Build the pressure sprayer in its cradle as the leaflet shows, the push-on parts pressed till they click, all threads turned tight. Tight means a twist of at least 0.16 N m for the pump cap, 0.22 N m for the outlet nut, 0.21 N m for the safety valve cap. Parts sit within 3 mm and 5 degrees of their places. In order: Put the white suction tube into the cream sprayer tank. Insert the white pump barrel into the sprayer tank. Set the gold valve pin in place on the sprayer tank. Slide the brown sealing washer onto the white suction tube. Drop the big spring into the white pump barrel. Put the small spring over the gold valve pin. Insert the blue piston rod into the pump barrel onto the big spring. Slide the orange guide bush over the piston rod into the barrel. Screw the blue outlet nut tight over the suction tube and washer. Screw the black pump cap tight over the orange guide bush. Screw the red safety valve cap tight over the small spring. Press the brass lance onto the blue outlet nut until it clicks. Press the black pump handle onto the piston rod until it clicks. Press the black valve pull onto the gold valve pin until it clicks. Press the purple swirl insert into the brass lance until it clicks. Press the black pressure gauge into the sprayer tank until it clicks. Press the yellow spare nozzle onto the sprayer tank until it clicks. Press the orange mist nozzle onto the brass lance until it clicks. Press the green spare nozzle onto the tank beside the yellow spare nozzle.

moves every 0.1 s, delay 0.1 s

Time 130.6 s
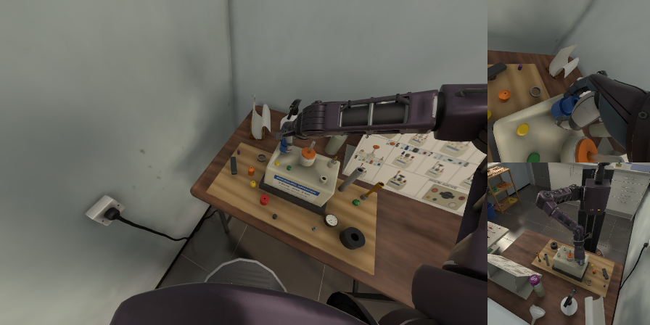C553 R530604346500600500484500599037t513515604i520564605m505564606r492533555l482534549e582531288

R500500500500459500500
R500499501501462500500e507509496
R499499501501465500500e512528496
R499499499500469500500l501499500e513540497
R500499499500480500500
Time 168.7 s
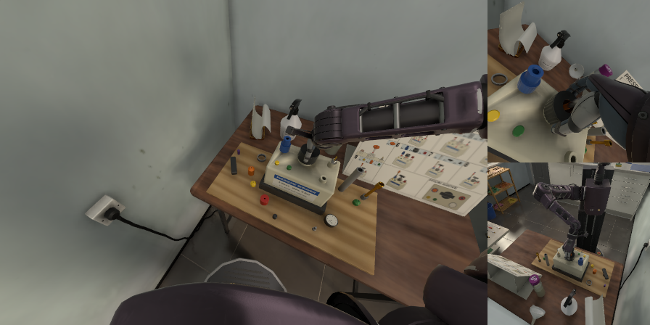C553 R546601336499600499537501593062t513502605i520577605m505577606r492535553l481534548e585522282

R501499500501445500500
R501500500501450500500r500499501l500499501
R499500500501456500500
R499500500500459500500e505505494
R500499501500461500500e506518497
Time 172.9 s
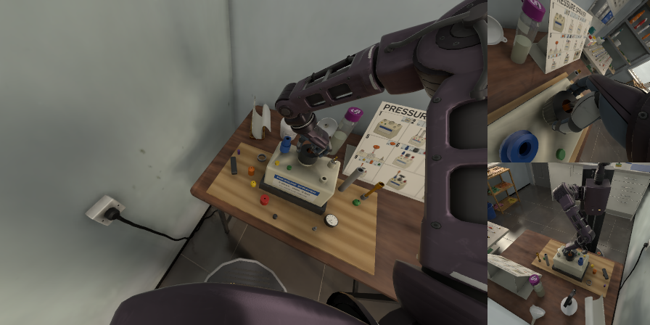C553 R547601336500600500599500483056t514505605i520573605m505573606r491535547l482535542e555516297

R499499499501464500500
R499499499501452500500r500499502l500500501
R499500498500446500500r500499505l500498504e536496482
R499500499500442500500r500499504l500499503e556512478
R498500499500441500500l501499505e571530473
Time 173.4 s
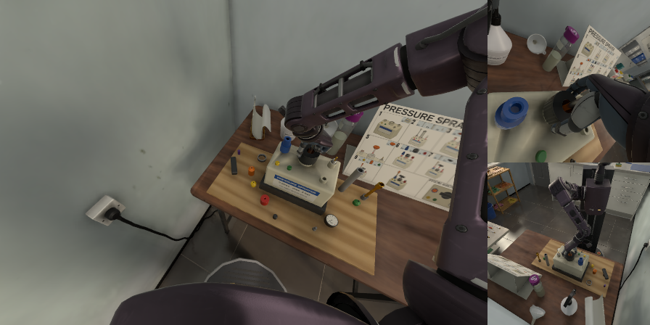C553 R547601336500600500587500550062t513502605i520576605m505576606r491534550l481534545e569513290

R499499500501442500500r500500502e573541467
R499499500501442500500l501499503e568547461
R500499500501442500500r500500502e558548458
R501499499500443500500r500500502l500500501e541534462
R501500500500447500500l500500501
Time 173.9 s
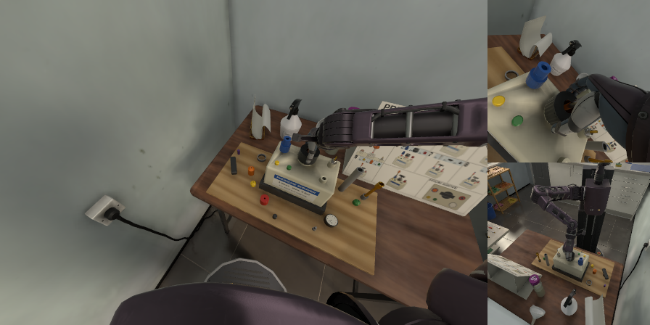C553 R546601335501600500508500600062t513502605i520576605m505577606r491534553l482533549e596532273

R500500500500453501500r500500502
R499500500500458501500
R500499501501460500500e505512496
R500499501501461500500e506526499
R500500500500464500500e506532500
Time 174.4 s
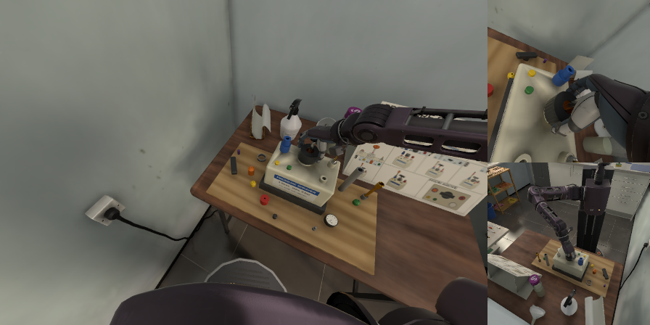C553 R547601336501600500438501579062t513502605i520576605m505577606r491534555l482533550e601537268

R499499499500477500500
hold
hold
hold
Rt500502500i500497500m500498500
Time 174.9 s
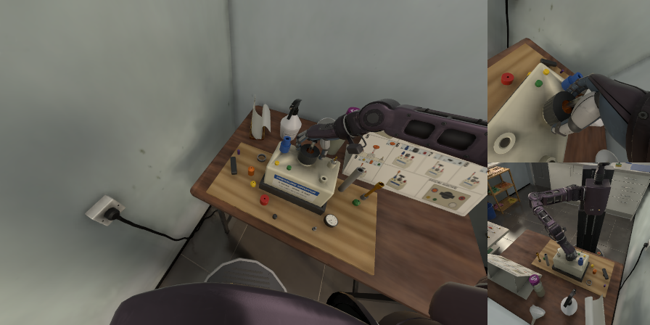C553 R547601336501600500420500560062t513502605i520576605m505577606r491534555l482533550e601542269

R500500500t500504500i500495500m500495500
R499500500500500501500t500504500i500495500
R499500500t500504500i500495500m500495500
Ri500498500m500499499
R500500499500503500500t500510500i500496500m500496499r500500499l500500499
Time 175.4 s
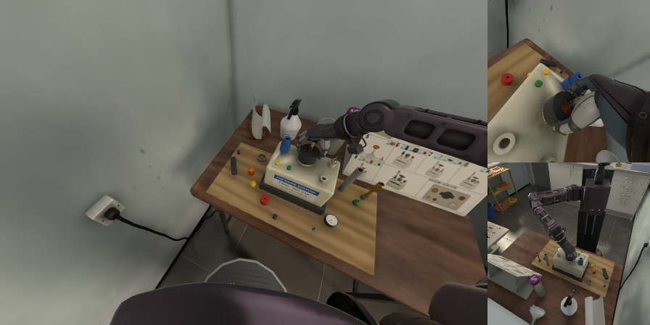C553 R547601336500600500420500560056t513504605i520572605m505573606r491534555l482533550e601542269

R500500499500516499500t501517499i499492500m500493499r500500497l501500498
R499500499500531499500t501519499i499491500m500491499
R498500499500541500500t501519498i499489499m500489498l501500498e504499493
R498500499500546501500r500500498l501500498
R499500500500551501500r500500498
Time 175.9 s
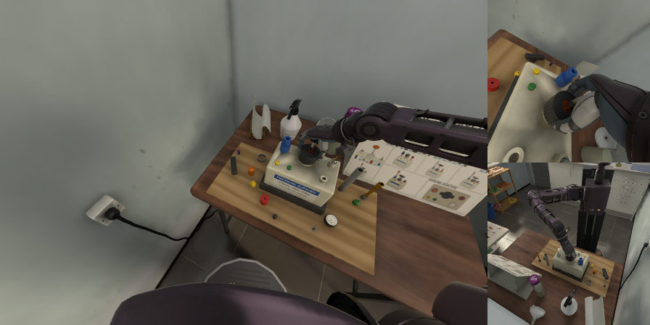C553 R547601336500600500449500586053t512507605i520572605m505573605r492534553l483533548e602541267

R499500500500555500500t503518498r500500498l500500498
R499500500500558500500
R498500500500559500500m500490499r500500498l500500498e471485537
R498500499500559500500e459467542
R498500499499559499500e447450542
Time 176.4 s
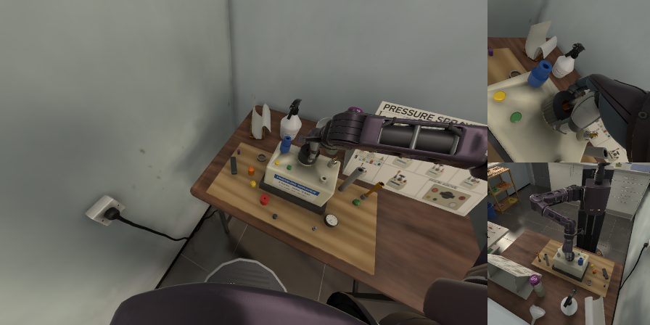C553 R547601336499600500529501596053t513506605i520572605m505572605r492534550l482533545e596541276

R499500499499559499500r500501498l500501499e437448538
R499500499499560499500e433454532
R499500499499560499500e437469526
R499500499499560499500e442480521
R499499499499556500500e449488516
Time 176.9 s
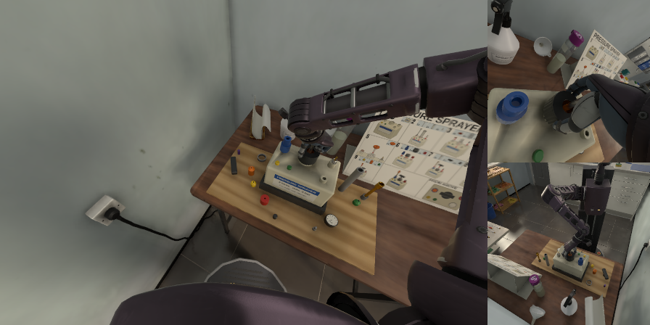C553 R547601336499600501595500531053t513506605i520572605m505572605r492534548l482534544e569520293

R498499499500538500500
hold
hold
hold
R499499499500497500500t501510500i499495500m500495500
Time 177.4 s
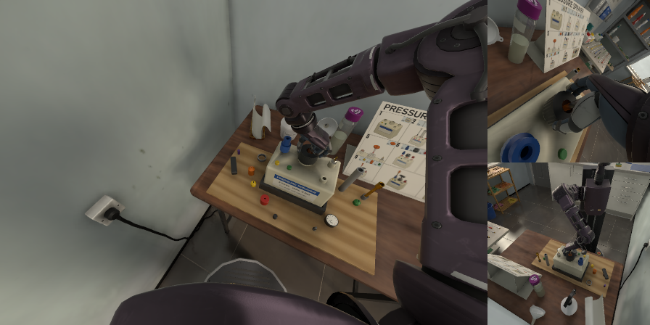C553 R547601336500600500598501478053t513506605i520572605m505572605r492534548l482534544e556517297

R499499499500495500500t499500500i500499500m500500501
R499499499500494500500t500498500i500502500m500502500
R498499499499491499500t499496500i500504500m500504500e498496499
R498499500500479499500i500504500m500504499
R499499499500465500500m500502500
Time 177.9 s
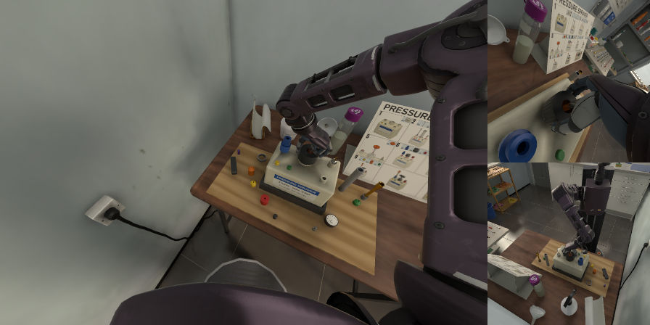C553 R547601336500600500599500486058t514503605i520574605m505574606r492534548l482534544e556516297

R499499499500452500500r500499502l500499503e517485485
R500499498500446500500r500499505e534494482
R498500498500443500500t500501500e555513479
R498500499500442501500l500501503e573530472
R499500500500441501500r500500502l501500503e574542466
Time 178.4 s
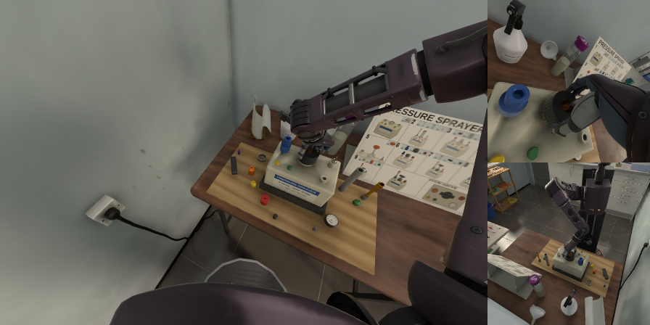C553 R547601335500600499576500566063t513501605i520577605m505576606r492533552l482533547e576517287

R500499500501441501500r500500502e567547460
R500499500501441501500l500500501e557549458
R501499500501443500500r500500501l500500501
R501500500501449500500r500500501
R499500500500454501500
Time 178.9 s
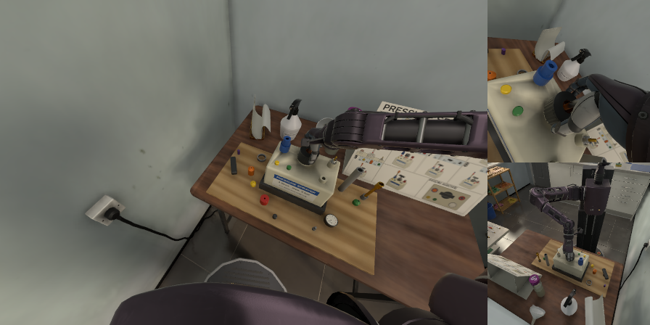C553 R547601336500600499498501600062t513502605i520577605m505577606r492533554l482533549e597533273

R499500500500458501500e506503491
R500499501500460500500e506514495
R500499501501460500500e506528499
R500499500500464500500e504531502
R499500499501477501500
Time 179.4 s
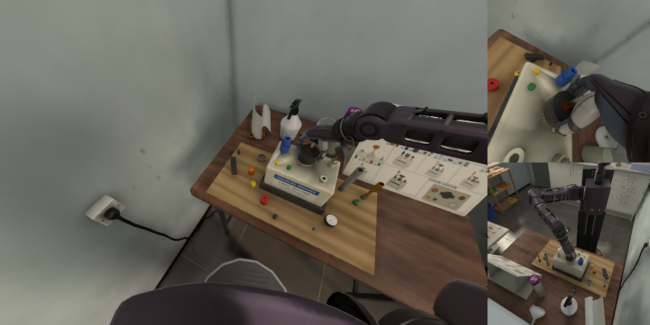C553 R547601336501600499433501575062t513502605i520577605m505577606r492533555l482533550e600538268

hold
hold
hold
R499499499t500505500i500493501m500495500
hold
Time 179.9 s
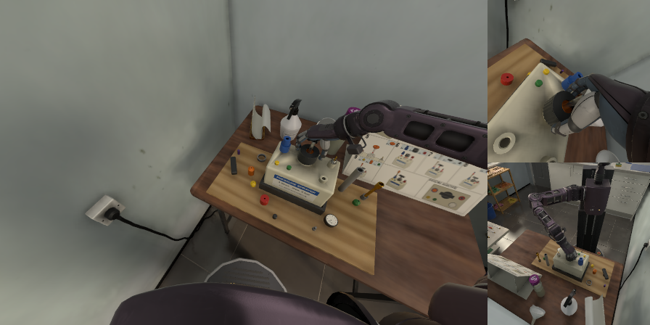C553 R547601336500600500420500560062t513502605i520577605m505576606r492533555l482533550e601543269

Rm500495500
R498499499500500499500t500501500i499500500m500499500
Rt500508500i499498500m500497499l500500499
R499499499500503499500t500515500i499494500m500493499r500500498l500500498
R500500499499517499500t501519498i499491499m500491498l501500498
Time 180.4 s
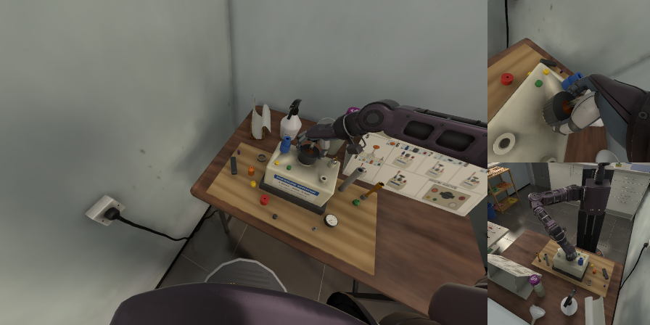C553 R547601336500600500420500560055t513505605i520573606m505573605r492533555l482533549e601543269

R499500499499532499500r500500497l501500498
R499500499500542500500t501518498i499490499m500490498l501500498
R499500499501546500500m500490499r500500498
R499500499501547500500r500500498l500500498
R499499500501552500500r500500498l500500498
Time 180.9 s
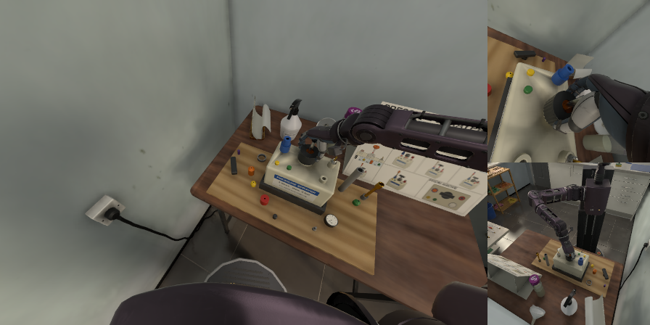C553 R547601336501600499464501593053t512507605i520573605m505573605r492533551l483533546e601540268

R499499500501556500500
R498500500500559500500r500501498l500501498e472492536
R498500499500559500500e462474540
R498500499500559500500e447455542
R498500499500559499500e437449538
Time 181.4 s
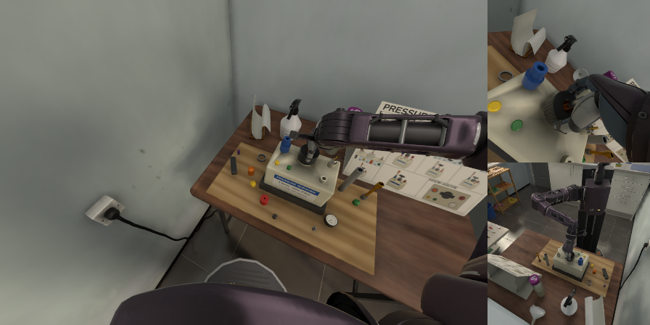C553 R547601336500600499545501589053t512507604i520572605m505573605r492534549l482534544e592536280

R499499499500559499500t503517499r499501499l500501499e433455532
R499499499500560499500e436466525
R499499499500560499500e441479521
R499499499500557500500e448488516
R498499499500540500500
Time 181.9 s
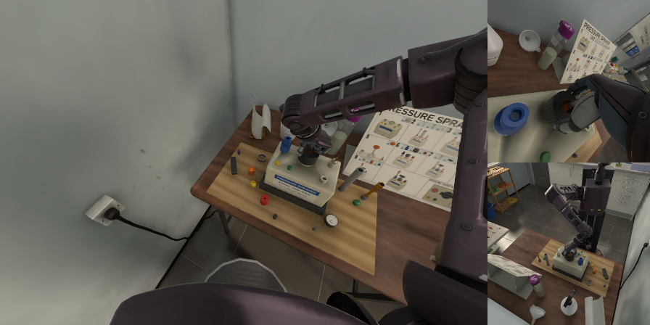C553 R547602336500600500599500513053t513507605i520572605m505573605r491535548l482535543e563518295

Rt501518498i499491500r500501499e484498504
R498499499500504500500
hold
hold
R499499499500497499500t500510499i499495500m500495499
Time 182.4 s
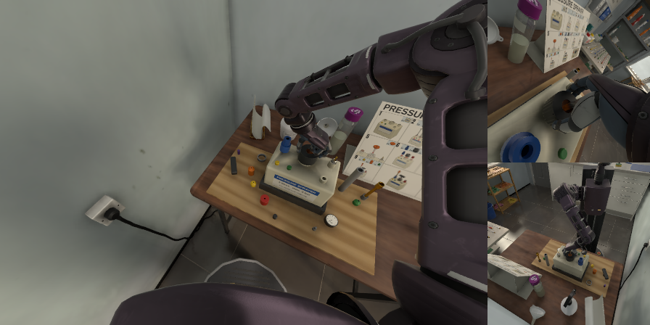C553 R547601336500600500598500478053t514507605i520573605m505573605r491536547l482535543e554517297

R499499499500495499500t500501500i500499500m500499500
R499499499500494500500t500498500i500502500m500502500
R499500499500491500500t500496500i500504500m500504500
R499500499500479500500
R499500499500465500500m500502500
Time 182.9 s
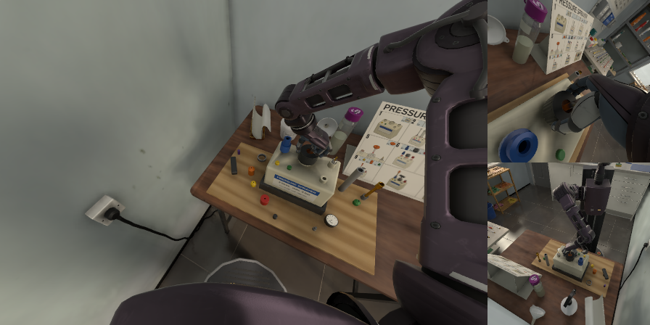C553 R547601336500600500599500486058t514504605i520575605m505575605r491536547l482535543e555516297

R499499499500452500500t499499500r500499503l500500502
R499499498500445500500l500499502e535494482
R498499498499442500500r500499506l501498505e555510478
R498500499499442501500l500499503e569528473
R499500500500442501500r500500502e573541467
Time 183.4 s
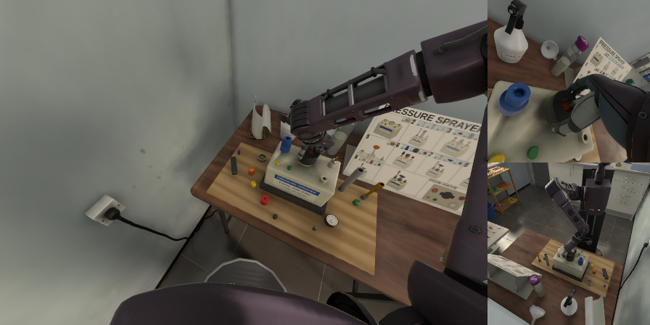C553 R547602335501600499575500566062t513502605i520577605m505577605r492534552l482533546e575517287

R500500500501443501500r500500502l500500501e568547461
R500499500501442501500l500500501e558548458
R501499500501443500500l500500501e541535462
R501499500500448500500r500500501l500500501
R500500500500454501500r500500501l500500501
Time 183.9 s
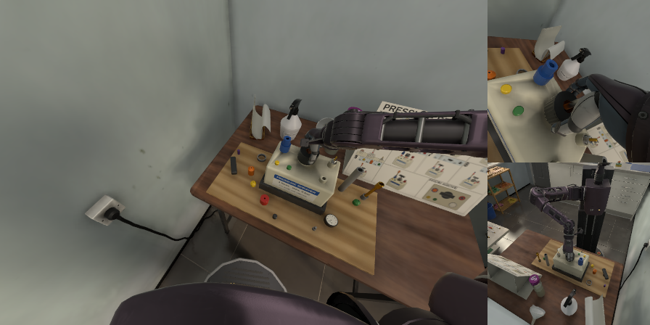C553 R547601335501600499489501599062t513502605i520577605m505577605r492534554l482533548e598533271

R499499500500457501500
R499499501501459501500l501500501e505511496
R500499501501460500500e506525499
R500500500500465500500e505531501
R499500499500478500500
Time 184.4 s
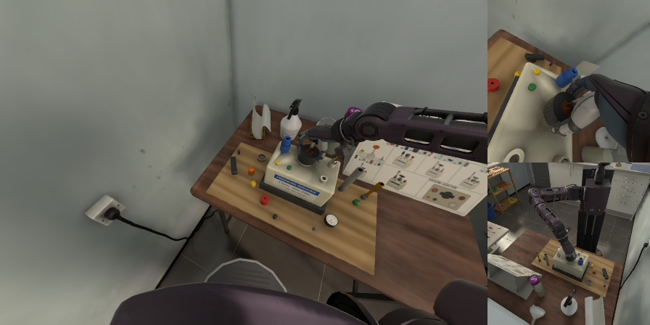C553 R547602336501600499433501574062t513502605i520577605m505577605r492534555l482533549e600537269

hold
R498499499500498500500
hold
hold
R500500500t499502500i500498500m500498500
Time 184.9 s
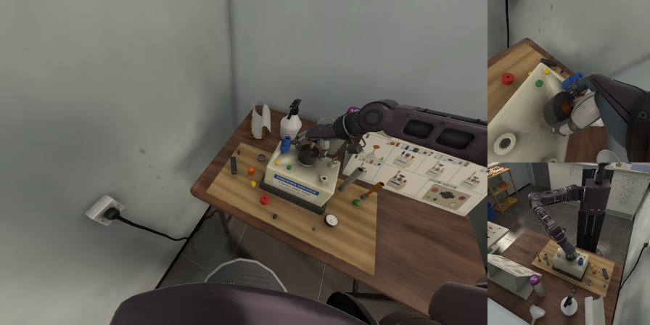C553 R547601336500600499420501560062t513502605i520577605m505577605r492534555l482533550e601542269

Rt499505500i500495500m500495500
R500500499501501500500
Rt500505500i500495500m500495500
R499500499501500500500i500498500m500498500
R499500499500502500500t501514499i499494500m500493499r500500498l500500499
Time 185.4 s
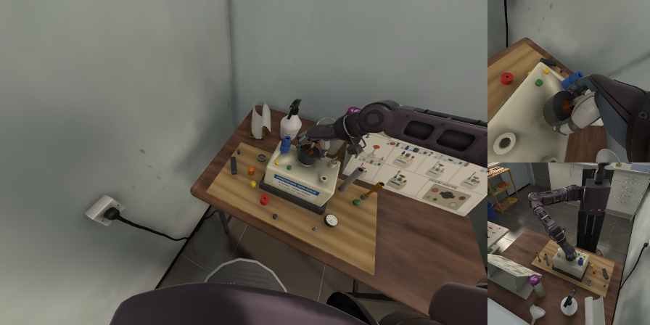C553 R547601336500600500420500560056t512505604i520573605m505574606r492534555l482533550e601542269

R500500499500516500500t502523498i499489500m500489498l500500498
R500500499500531499500t502525497i499488500m500488498r500500497e503492493
R499500499500542499500t502525496i498485499m500486497l501500498e503502495
R498500499500547500500r500500498l501500498
R499500500501551501500r500500498
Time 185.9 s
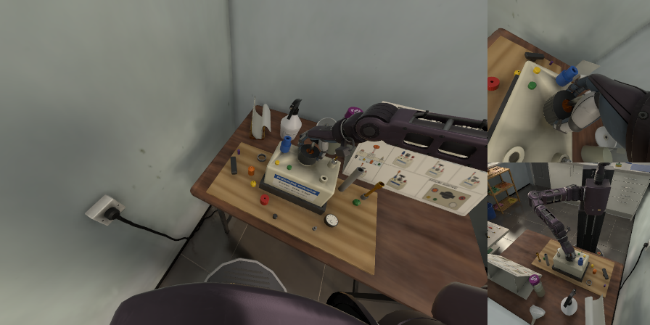C553 R547602336501600500450501587053t512508605i520573605m505573605r492534552l482533547e602542267

R499500500501554500500m500486498r500500498l500500498
R499500500501556500500e481498528
R498500500500558501500r500500498l500500498e472482536
R498500500500559501500e461467541
R498500500500558500500e449452541
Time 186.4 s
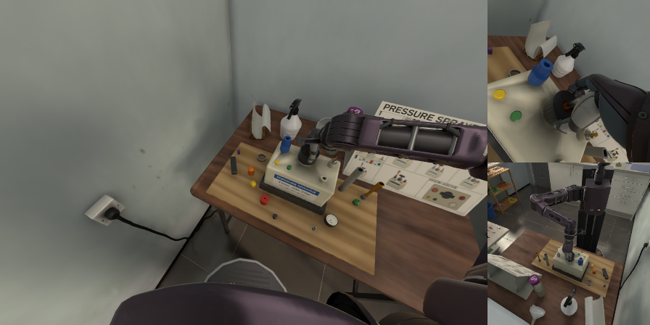C553 R547602336500600500529500596053t512507604i520573605m505573605r492534550l482533545e596540276

R499500500500555499500r500501498l500501499e441450537
R500500500500543499500e450462525
R500500499500531500500e465477515
R500501499500524500500e474488511
R500501499500521500500e478492510
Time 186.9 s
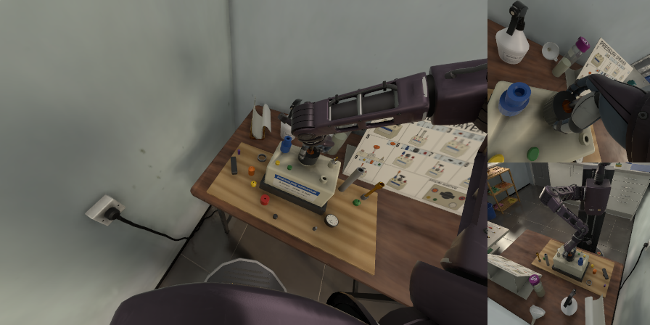C553 R548602336500600501589500545053t512507604i520572605m505572605r492535547l482534543e572521292

R499502499499521500500e479494509
R499501500499520500500e481494507
R499501500500520500500e480496507
R499501499500520500500e482497506
R499501499500521500500e482497506
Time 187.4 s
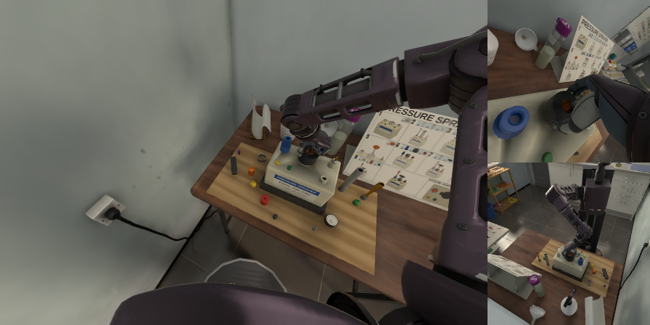C553 R548602336500600501599499513053t511506604i520572605m505572605r492535547l482534543e563519295

R499501499500520500500e484498506
R499501499500515500500t505526496i498488499m500488498r499501499l500501500
R499501499500510501500e492500503
R499501499500508501500
R499499499500500500500t508526496r500501500
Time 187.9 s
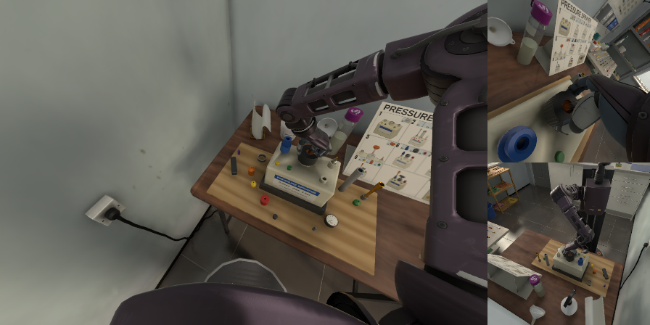C553 R548602336500600501599500488053t509506604i521572605m506572605r491536547l482535543e557518297

hold
hold
hold
hold
R499500499500504500500
R499500499500508500500t508527496m499488498e495500502
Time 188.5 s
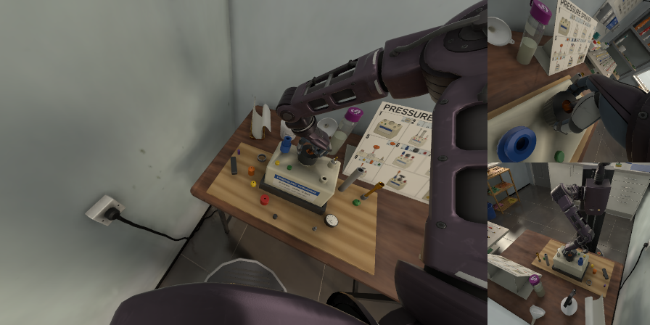C553 R547602336500600501599500489053t511506604i521572605m506572605r491536547l482535543e558518297

R499500500500511500500
R499500500500511500500e491500503
R499500499500509500500
R499499499500506500500
R499500499500498500500
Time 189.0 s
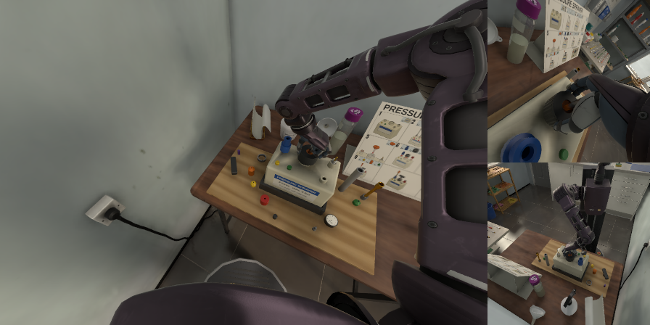C553 R548602336500600501597500476053t511507604i521572605m505572605r491536547l482535543e555518298

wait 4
Rt504514499i498493500m500494499
Rt501500500i500499500m500499500
Rt500498500i500502500m500502500
Rt500496500i500504500m500504500
Rt500491500i500510500m500510500r500500501l500500501
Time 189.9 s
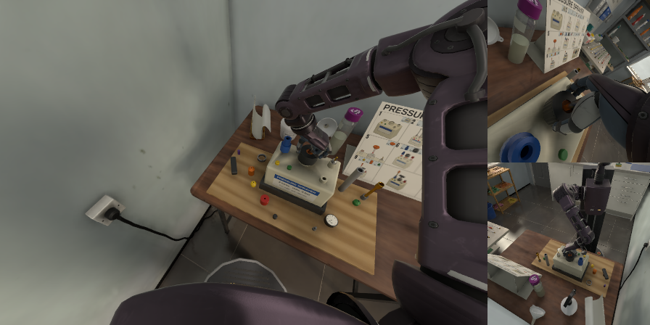C553 R548602336500600501598500478057t512504604i521574605m505574605r491536547l482535543e555517297

R499497500500499500500i500508500m500508500r500500503l500498504
R499484500500492500500t500496500i499503500m500504500r500499504l500499503
R499469499500485500500r500498506l501498504e501473485
R498458498500480500500t500502500l501499503e499462478
R498458498500479500500
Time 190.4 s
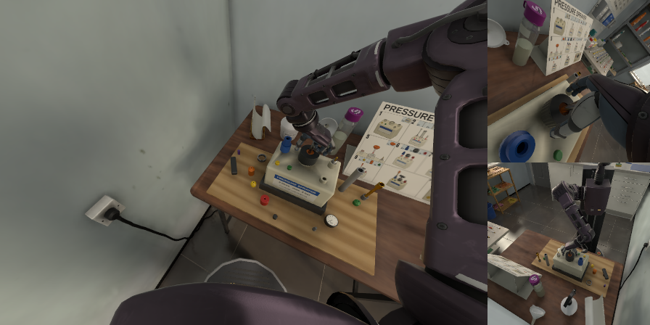C553 R548595336500600500600500490072t512497604i520581606m505581605r492534553l482533547e555509292

R497466498500478500500m501499500r500500502
R496476498500479500500l500500501
R494484496500479499500l500500501
R490488494500479499500
R487492492500478500500
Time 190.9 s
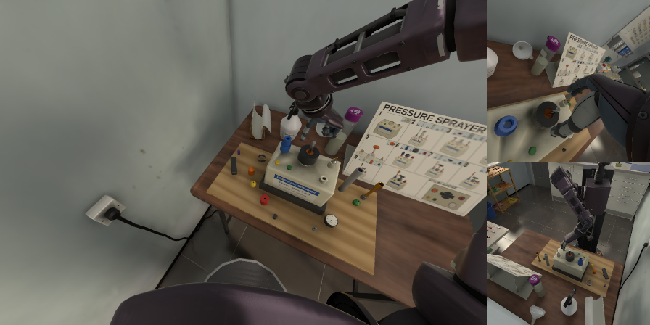C553 R546583335500600500598500522070t512498604i520581606m506581605r492534555l482533550e559501285

R485495490500479500500
R485498490500478500500
R485500490500479500500
R485501491500479500500
R485502490500479500500
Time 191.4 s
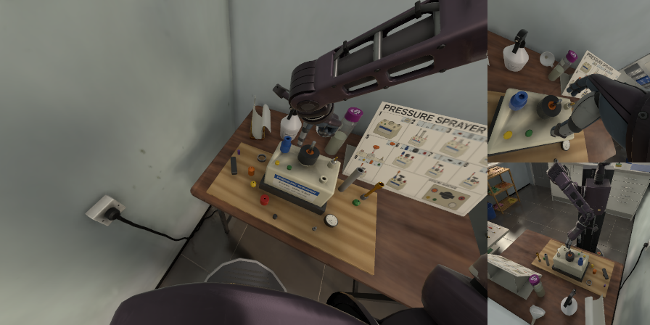C553 R540581331500600500581500558070t512498604i520581606m506581605r492534555l482533550e563498280

R484504490500478500500
R485504490500479500500e513505497
R485505491500479500500e518510499
R486505491500479500500e522515501
R486505491500479500500e519513500
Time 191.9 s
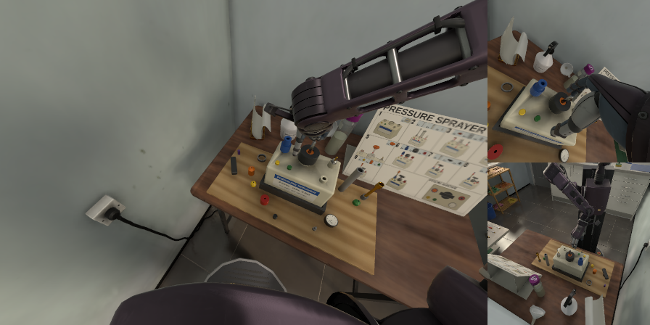C553 R533582326500600501556499583070t512498604i520581606m506581605r492534555l482533550e569501279

R486506491500478500500e519515500
R485506491500478500500e518516500
R485506491500479500500e518516501
R486506491500479501500e518518501
R486507491500479501500e517518501
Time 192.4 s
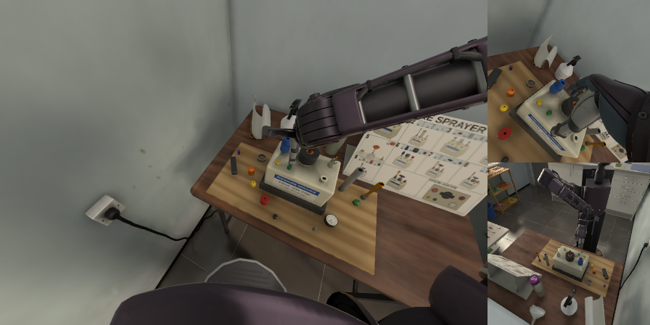C553 R527585323501600501526499596070t512498604i520581606m506581605r492534555l482533550e576506279

R487509491499479500500
R488509492500479500500e513517500
R488510492500478500500e515521500
R489511493500479500500e514520500
R490512493500479500500e510515500
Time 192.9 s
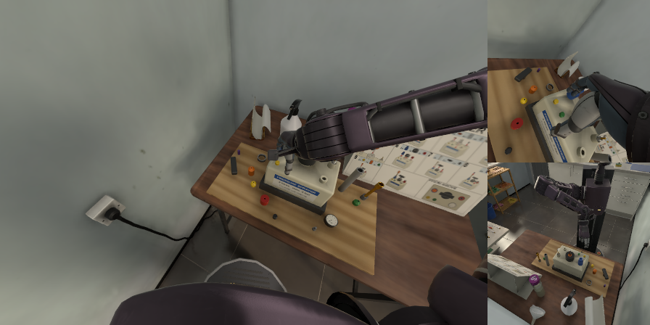C553 R521590318500600500487500599070t512498604i520581606m506581605r492534555l482533550e584517280

R490513494500479500500e508513500
R491514494500478500500e512518499
R492515495500479500500e511520500
R493515496500479500500e508516500
R493515496500479500500e507515500
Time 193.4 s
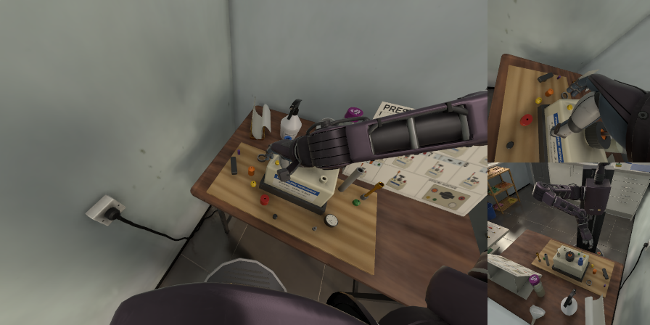C553 R517596316500600500453500588070t512498604i520581606m506581605r492534555l482533550e588524280

R494515496500478500500e506516500
R495515496500478500500e507518500
R496516497500479500500e505516501
R496517498500479500500e502514503
R496520498500480500500e499514505
